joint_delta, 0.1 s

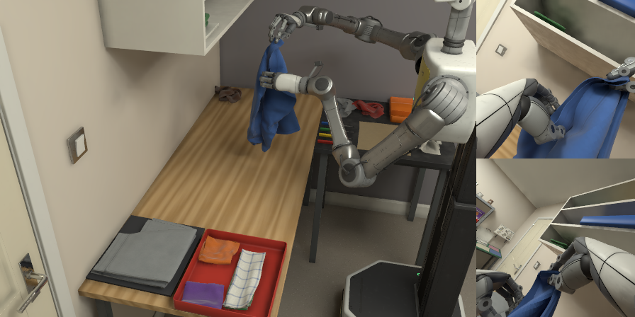R joints 55 69 -33 117 100 -23 -6, 667 -140 602, 39 66 -64, 33 55 76, 0, tips 17 42 134, 26 56 136, 2 53 135, -11 44 128. L joints 33 -2 -38 107 -33 -62 112, 674 -88 473, 65 -71 -26, -76 -61 -24, 32, tips 15 -27 134, 25 -75 135, 6 -75 135, -11 -76 132. Torso joints 858. Base. Camera 378 1663 1195, 20 -83 -53, -97 -24 0

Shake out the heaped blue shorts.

R500500501500501499499500t506543475i491472485m504488493r500502501 L509510491493501498518501t500501499i500500500m500500500r500500500 B500500500
